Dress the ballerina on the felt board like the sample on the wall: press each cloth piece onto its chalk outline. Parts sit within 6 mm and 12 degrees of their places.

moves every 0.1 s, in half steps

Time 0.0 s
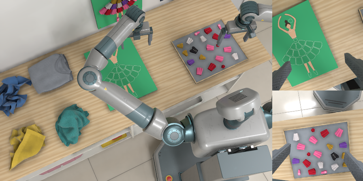C570 R621843446500600500401500483128e704789433 L498844440500600500598500517128e451790370

R501498499 L501498499
B500502503
B499506512
B498511523
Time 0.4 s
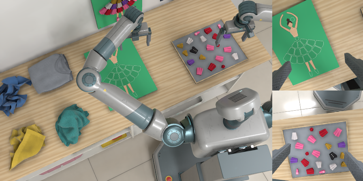C570 R618843446500600500402500481128e701789434 L495844438500600500598501520128e450790368

B497516535
B496522546
B495527556
B494531564
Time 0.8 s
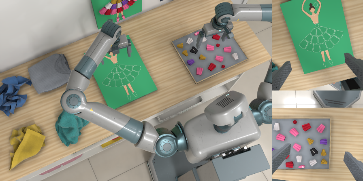C570 R589843443500600500406500467128e677789443 L469844417500600500594500534128e436790345

B493533570
B492535575
B492537579
B492538581
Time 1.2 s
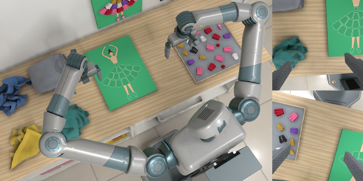C570 R547842430500600500415500447128e634789450 L435844378500600500584500554128e420790302

B492538580
B492536577
B492534573
B493532568
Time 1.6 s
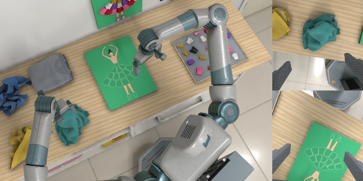C570 R508842408500600500430500429128e588789447 L411844333500600500570500571128e414790254

B494528560
B496524551
B497519541
B498514529
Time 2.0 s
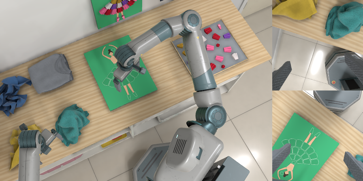C570 R487842390500600500440501420128e558789439 L402844302500600500560500580128e415790222

B498508517
hold
hold
hold
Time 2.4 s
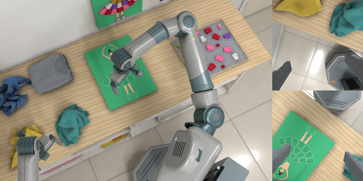C570 R485842388500600500442500419128e553789437 L401844298500600500558500581128e417790215

hold
hold
hold
hold
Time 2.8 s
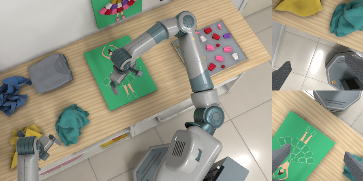C570 R485842388500600500442500419128e553789437 L401844298500600500558500581128e417790215

hold
R514494514503502503500
R526490528504502507500
R538484544507504510500
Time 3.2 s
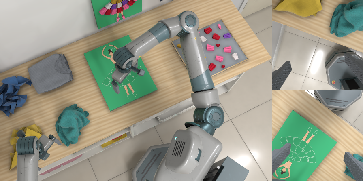C570 R487842390498600502441500419128e555789438 L401844298500600500558500581128e417790215

R548482556510504516500
R560478573514508520500
R571474587520510525500e627512522
R582468602526512531500
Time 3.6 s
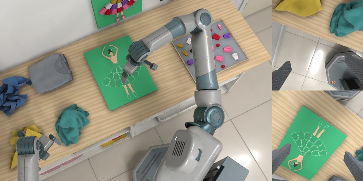C570 R497838403487599510438500422128e571791442 L401844298500600500558500581128e417790215

R591466610530514535500
R595464614535516538500
R595464617537518539500
R594464616538518538500e664564488
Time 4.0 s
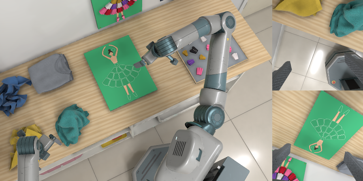C570 R512833422467589531431500428128e599798443 L401844298500600500558500581128e417790215

R594464616538516538500e663572476
R595464614538516535500
R594464613537516534500
R588466607534514528500
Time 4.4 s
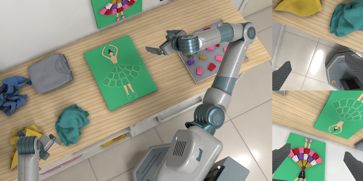C570 R527827441454573551425499434128e626811438 L401844298500600500558500581128e417790215

R581468597528512523500
R565474579523510517500
R551480559517506511500
R530486535510504507500
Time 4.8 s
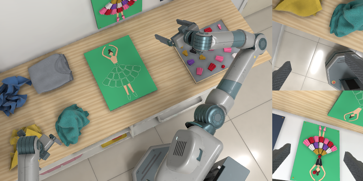C570 R538823454450561562422500437128e642823431 L401844298500600500558500581128e416790215

hold
hold
hold
hold
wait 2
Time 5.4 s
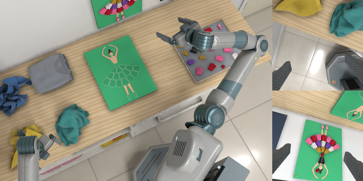C570 R538823455450560563421500438128e644824430 L401844298500600500558500581128e416790216

hold
R501496496
hold
hold
R501498496
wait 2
R516510501497502497460
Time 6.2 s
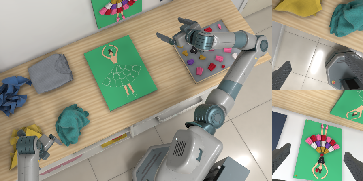C570 R539823455450560563421500438128e644824430 L401844298500600500558500581128e416790215

R533524504496506496460
R552542510490510493460
R565554514489514492466
R583568518483518489500e538538467
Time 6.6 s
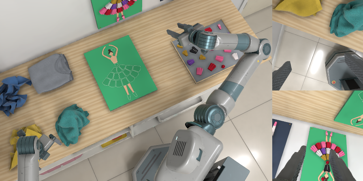C570 R547830457456565562418500443056e648827427 L401844298500600500558500581128e416790215

R598582521477522486500e542544463
R612594524470528482500
R622604528465534482500
R627610528460538480500
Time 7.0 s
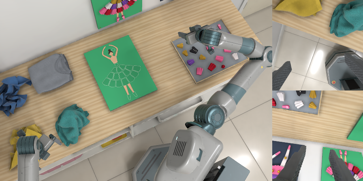C570 R565845462472578556410499457056e656834420 L401844298500600500558500581128e417790216

R630612528458540480500e539528460
R633612528455542483500e535526462
R632612529455542486500
R630612528455542489500
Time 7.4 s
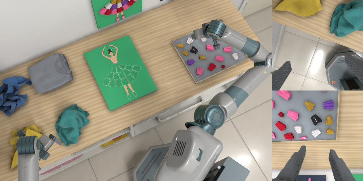C570 R586865467491592537402499479056e662839413 L401844298500600500558500581128e417790216

R626616527455540492500e527508467
R619622525456538493500e521510473
R608630522459536496500e515510479
R589632518465532499500e510510484
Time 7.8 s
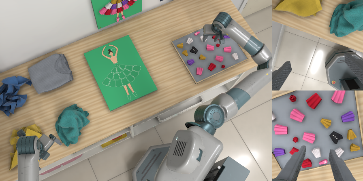C570 R605885471500599513400500500056e666841408 L401843298500600500558500581128e417790216

R568628514472526500500e504504493
R544608507479520501500e499502501
R525582503486514500500e497502503
R511548500
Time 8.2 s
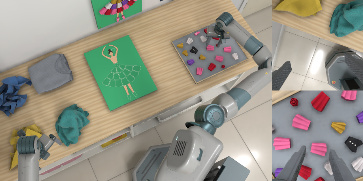C570 R613903473500600500401500512056e667841407 L401844298500600500558500581128e416790216

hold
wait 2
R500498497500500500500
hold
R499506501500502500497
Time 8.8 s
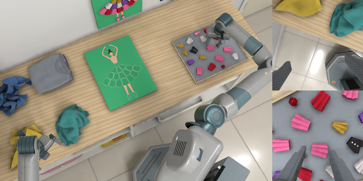C570 R613905473500600500401500513056e667842407 L401844298500600500558500581128e416790216

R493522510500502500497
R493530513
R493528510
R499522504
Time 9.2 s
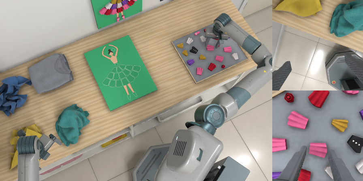C570 R612909475500600500401500513053e665841409 L401844298500600500558500581128e416790216

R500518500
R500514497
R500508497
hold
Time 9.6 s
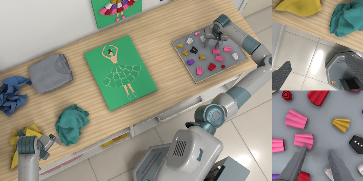C570 R612912475500600500401500513053e665840409 L401844298500600500558500581128e416790216

hold
R500486497
R500468497e500504500
R503446497e501504499
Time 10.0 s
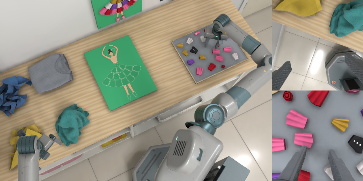C570 R612910475500600500401500513053e665840409 L401844298500600500558500581128e416790216

R510434490500502500503e504502496
R531444474e518506476
R552468459500504500500e532516453
R554500460
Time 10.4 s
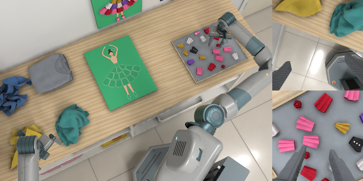C570 R617902471500600500401500515056e668842405 L401844298500600500558500581128e417790216

R540522472
R520524486
hold
hold
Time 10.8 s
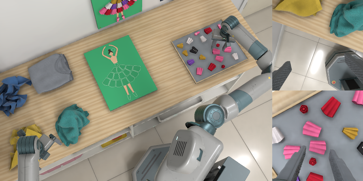C570 R620905469500600500401500515056e671844401 L401844298500600500558500581128e416790216

hold
hold
R501518496
R503538494500502500500
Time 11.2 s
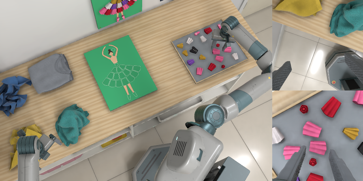C570 R621907469500600500401500515056e671844400 L401844298500600500558500581128e416790216

R503544494e501510496
R501532496
R500516497
hold
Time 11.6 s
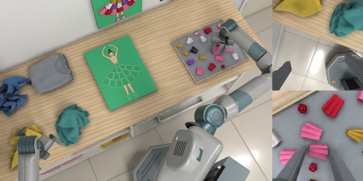C570 R621912468500600500401500516056e671845400 L401844298500600500558500581128e416790216

hold
hold
R500500497
R500502497
R500506497
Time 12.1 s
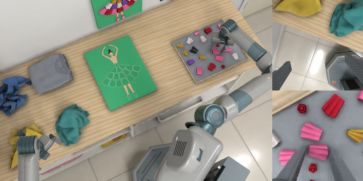C570 R621913468500600500401500516056e671845400 L401844298500600500558500581128e416790216

R500510497
R501510499
R500510500
R501510499
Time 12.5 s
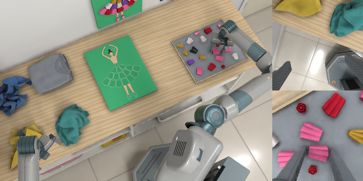C570 R621915468500600500401500516056e671845400 L401844298500600500558500581128e416790216

R500512497
R500498497
hold
hold
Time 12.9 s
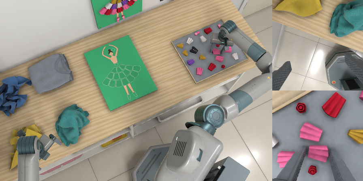C570 R621915468500600500401500516055e671844400 L401844298500600500558500581128e416790216

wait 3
R501494499
R501490499
hold
R499492499500500500483
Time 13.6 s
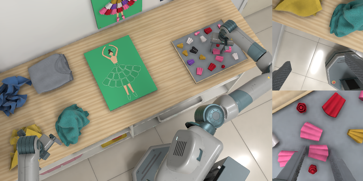C570 R621914468500600500401500516055e671844400 L401844298500600500558500581128e416790216

hold
hold
hold
R503496497501500501494
hold
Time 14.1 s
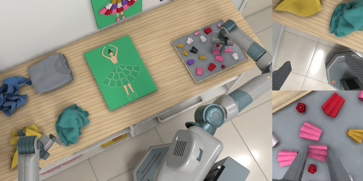C570 R621914469500600500401500516043e671844400 L401844298500600500558500581128e416790216

hold
R500498497
hold
hold
R499478499
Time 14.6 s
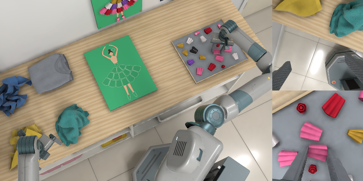C570 R621914468499600500401499516043e671844400 L401844298500600500558500581128e416790216

R497456497
R487434493501496499500e494490511
R472428489501492499500e492494514
R435434478499486499500e482490530
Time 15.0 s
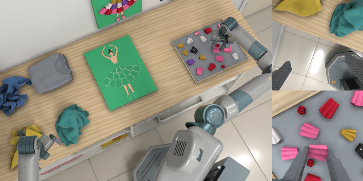C570 R618904468500600501401500514043e671843400 L401844298500600500558500581128e417790216

R401448466499482499500e469486545
R367468455499476499500e456480561
R347480449500472500500
R340490445499468501500
